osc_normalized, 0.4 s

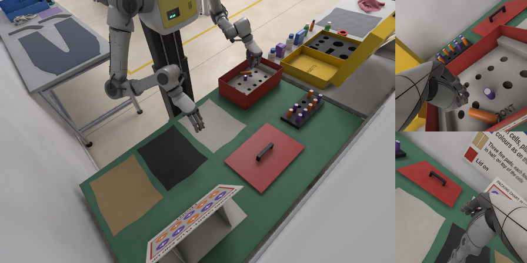R 489 -273 1004, 0 0 -100, 100 1 0, 104, tips 9 -10 133, 25 112 135, 7 113 135, -11 113 131. L 371 288 939, 0 0 -100, -100 -1 0, 0, tips 18 -46 134, 26 -55 136, 6 -54 134, -11 -44 70. Base. Camera 1033 -599 1727, -52 33 -79, 65 76 -11

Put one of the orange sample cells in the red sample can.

[0.000, 0.000, 0.000, 0.000, 0.000, 0.000, -1.00, 0.000, 0.000, 0.000, 0.000, 0.000, 0.000, 0.000, 0.000, 0.000, 0.000, 0.000, 0.000, -0.027, 0.005, -0.033, 0.007, 0.038, -0.148, 0.45, -0.023, 0.164, 0.021, 0.010, -0.137, 0.013, 0.004, -0.133, 0.012, 0.000, 0.000, 0.017, 0.000, 0.000, 0.000]
